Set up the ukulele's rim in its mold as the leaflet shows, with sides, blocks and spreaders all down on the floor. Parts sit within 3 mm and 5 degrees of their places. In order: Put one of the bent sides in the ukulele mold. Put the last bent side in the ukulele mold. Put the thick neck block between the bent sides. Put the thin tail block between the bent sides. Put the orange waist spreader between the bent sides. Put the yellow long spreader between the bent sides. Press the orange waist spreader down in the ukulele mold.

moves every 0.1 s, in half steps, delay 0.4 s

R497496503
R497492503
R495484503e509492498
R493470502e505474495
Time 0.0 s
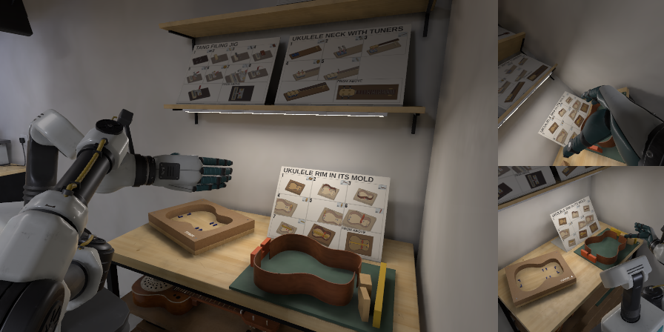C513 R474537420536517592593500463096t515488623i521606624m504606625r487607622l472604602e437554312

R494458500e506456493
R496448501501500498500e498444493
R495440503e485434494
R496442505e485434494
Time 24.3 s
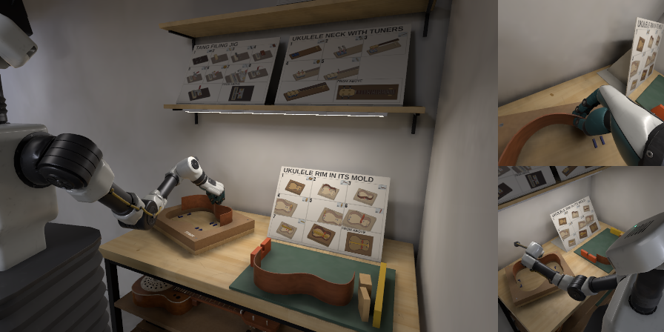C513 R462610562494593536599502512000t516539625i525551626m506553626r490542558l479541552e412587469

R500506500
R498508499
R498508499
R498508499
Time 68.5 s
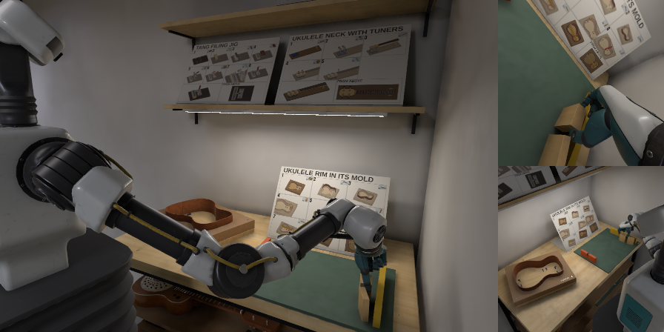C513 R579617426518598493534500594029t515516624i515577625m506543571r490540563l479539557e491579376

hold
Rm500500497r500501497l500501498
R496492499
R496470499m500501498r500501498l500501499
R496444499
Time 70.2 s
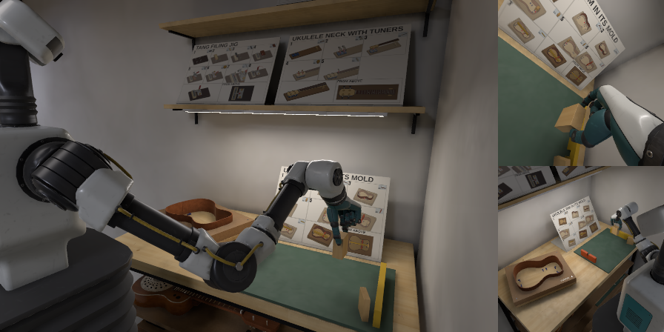C513 R564593444515598489560500580030t515516624i515577625m506545563r490542556l478542551e488582387

R433494579498538499500
R440496569498532499500
R452496553498524499500
R468496535500518500500
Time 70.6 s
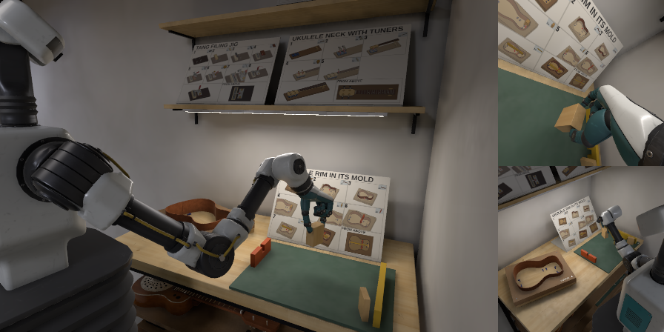C513 R549593461511598486580500560030t515516624i515577625m506545563r490542556l478542551e475588409

R483496516
R493496504
hold
hold
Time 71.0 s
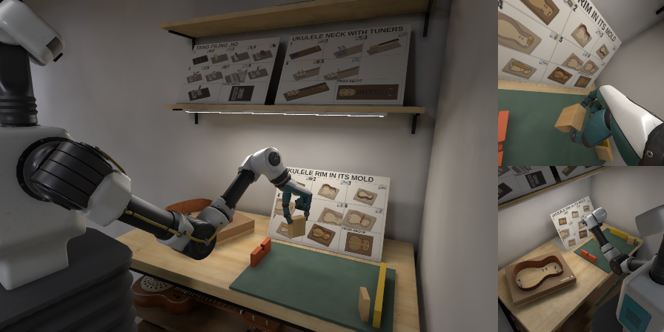C513 R538593474508598483591500542030t515516624i515577625m506545563r490542556l478542551e463586425

B500501501
B497505509
B492514525
B486525542
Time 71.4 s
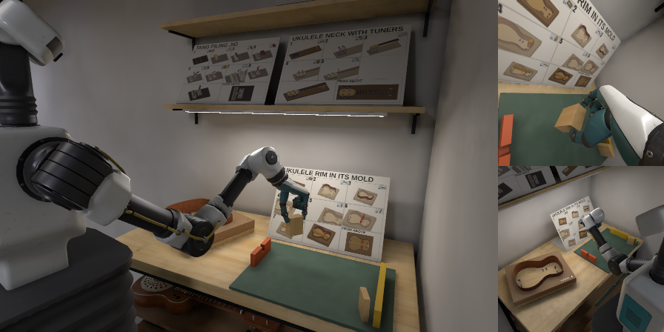C513 R537593475507598483592500540030t515516624i515577625m506545563r490542556l478542551e461585427

B480533555
B477537563
B476539568
B478537564
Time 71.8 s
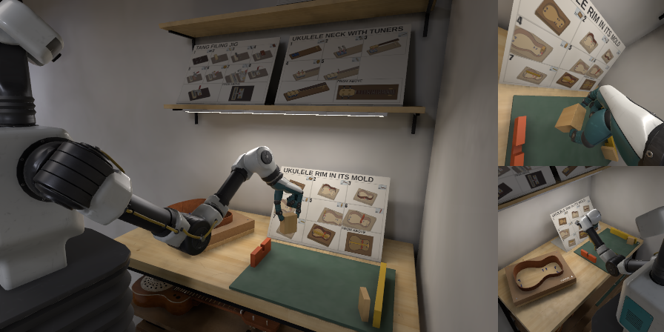C513 R530593483508598484590500544030t515516624i515577625m506545563r490542556l478542551e457585430

B481532556
R507500498t501509499r500501500 B485525543
B490516528
hold
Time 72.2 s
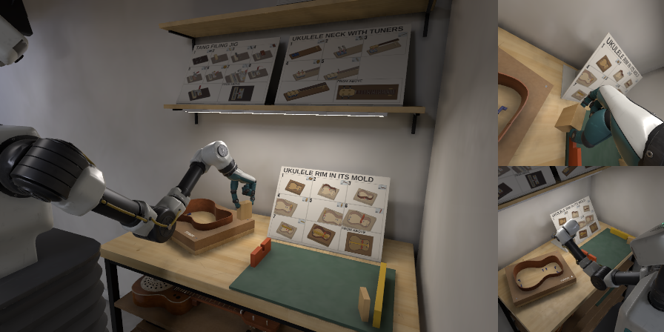C513 R491592511511598485580500560030t515516624i515577625m506545563r490542556l478542551e432585444

hold
hold
hold
hold
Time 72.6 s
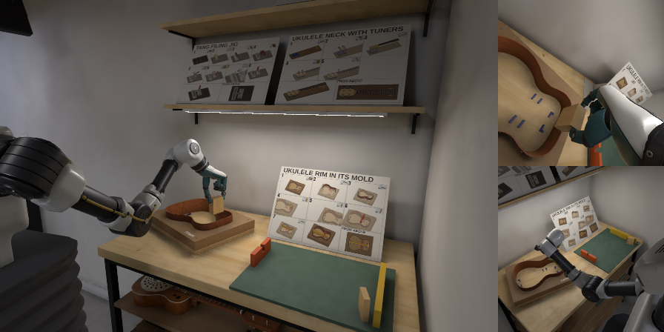C513 R467592523513598487573500569030t515516624i515577625m506545563r490543556l478542551e414585451

hold
hold
hold
hold
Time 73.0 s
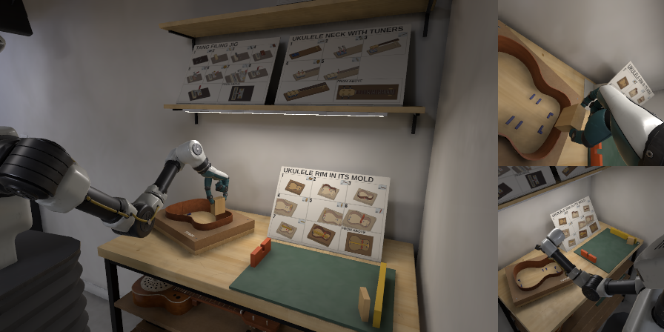C513 R470593523512598487573500569030t515516624i515577625m506545563r490543556l478542551e414585451

R498496499
hold
hold
hold
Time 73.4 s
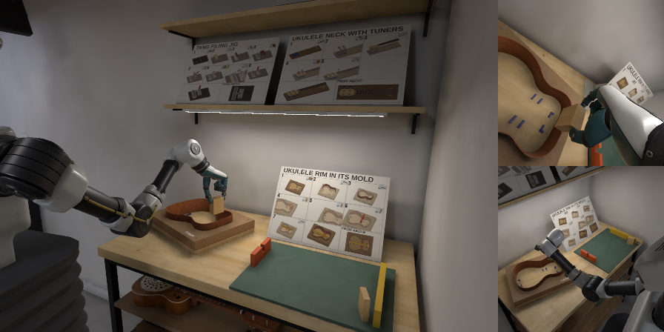C513 R469593522513598487573500569030t515516624i515577625m506545563r490543556l478542551e413585451

R491518495504500493500
R488542492508500486500
R486562490509498484500
R490564491506498485500
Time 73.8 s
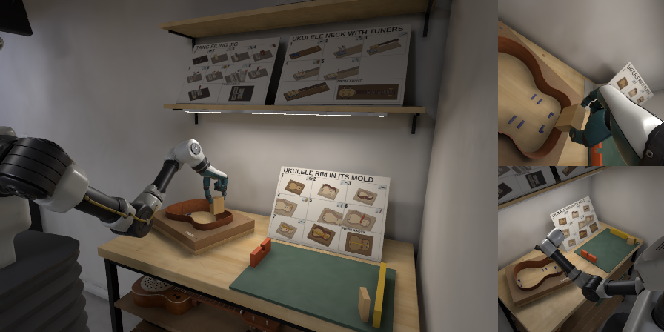C513 R469593523513598487573500569030t515516624i515577625m506545563r490543556l478542551e413585451

R493558494503498488500
R495548496502498492500
R497524497502498494500
hold
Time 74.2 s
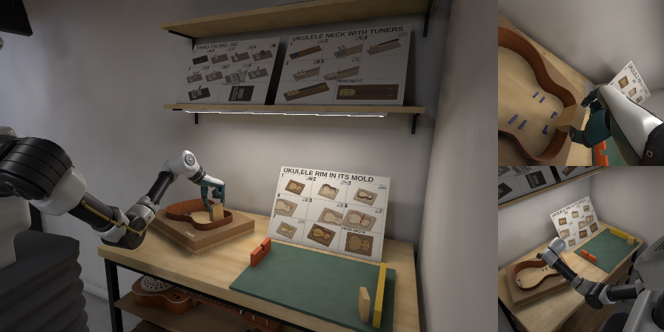C513 R467602522521597491572491569030t515516624i515577625m506545563r490543556l478542551e409591446

hold
hold
hold
R502498494
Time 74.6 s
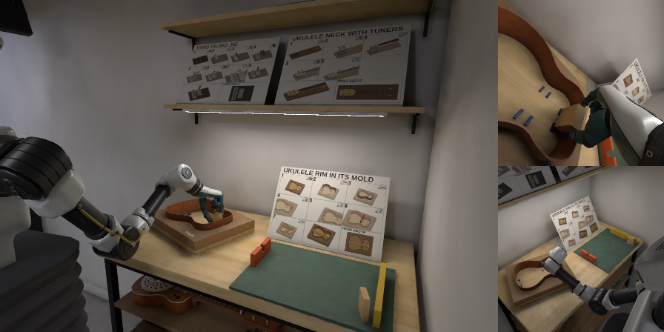C513 R467610521526596493570486570030t515516624i515577625m506545563r490543556l478542551e406597441

R507500489
R507504489498500499500
R502508494
R497508497
R495506496500502500500
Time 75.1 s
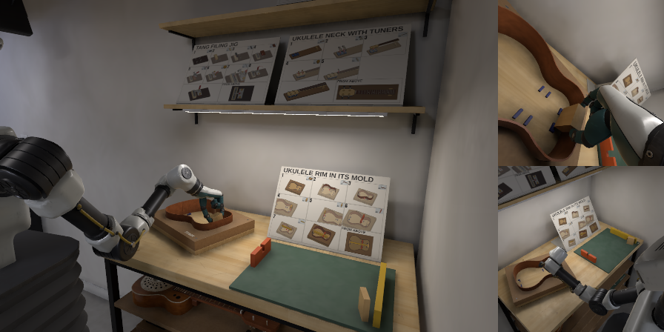C513 R468610521526596493570486570030t515516624i515577625m506545563r490543556l478542551e406597441

R493500496502504501500
R491498494500504500500
R497496497496504505500
R502498501493504511500
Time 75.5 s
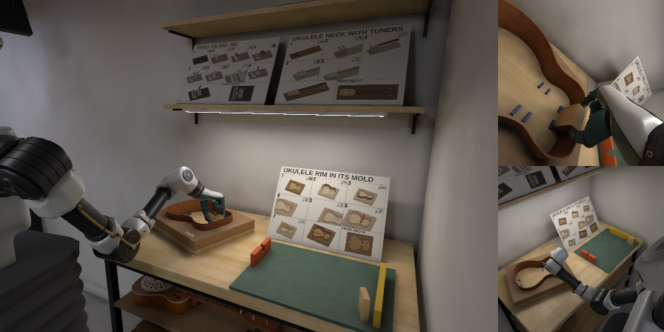C513 R468612520526596492570487570030t515516624i515577625m506545563r490543556l478542551e407598440

R507500504490502514500
R505500504492500514500
R505500504496498514500
R504502501501498511500
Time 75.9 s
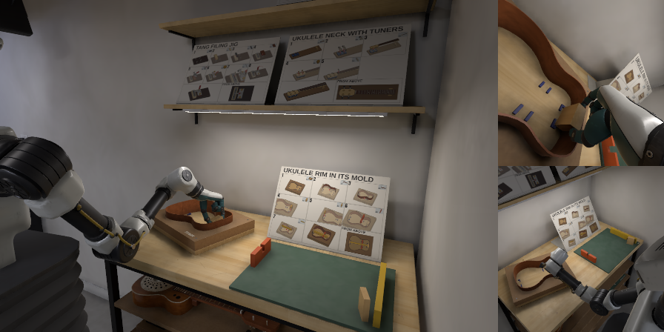C513 R468613519524597490573489568029t516517624i515578625m506545563r490543556l478542551e406598440

R502500501
hold
hold
hold
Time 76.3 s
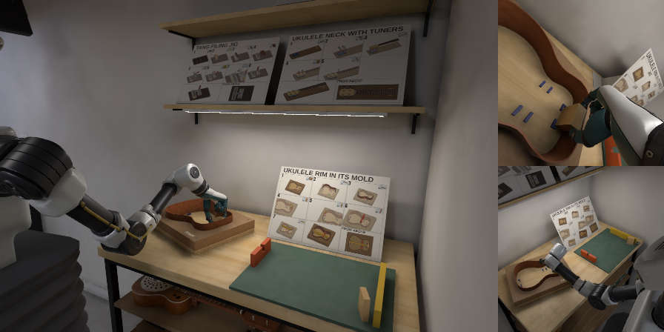C513 R469614520515598486573499568029t516517624i515577625m506545563r490543556l478542551e411594443

hold
Rt500504500i500495500
Rt501500500i500499500
Rt500498500i500502500
Rt500496500i500504500
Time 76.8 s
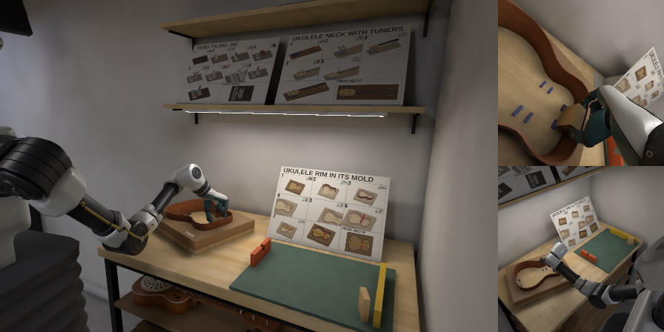C513 R470614520513598487573499568029t516517624i515577625m506545563r490543556l478542551e412594443

Rt499490500i500510500m500499503r500499502l500499501
Ri500508500m500499506r500498504l500500503
Rt500494500m500499507r500499503l500499503
Ri500501500m500500506r500499506l501497504
Rm500500505l501498505
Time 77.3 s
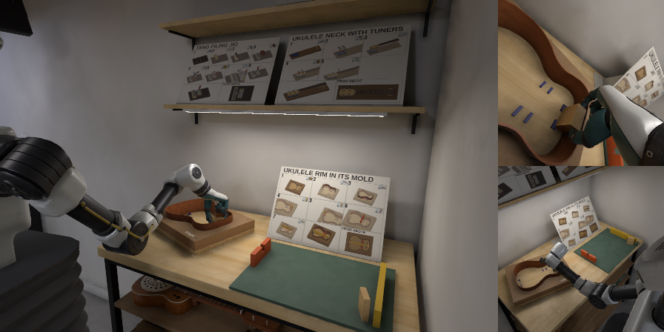C513 R470614520513598487573499568034t516514624i515581625m506545563r490543556l478542551e412594443

Rr500499505
R497486497m500500502r500500502
R497466497r500500502l501500502
R498454499
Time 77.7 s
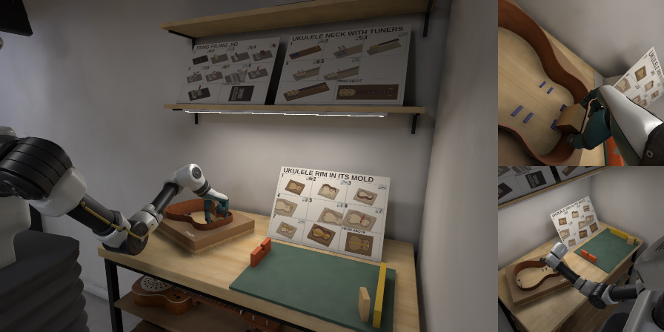C513 R470614520513598487573499568045t515506624i515588625m506543571r490541562l478539556e412594443

R498454499l500500501
R498468499
R498482499
hold
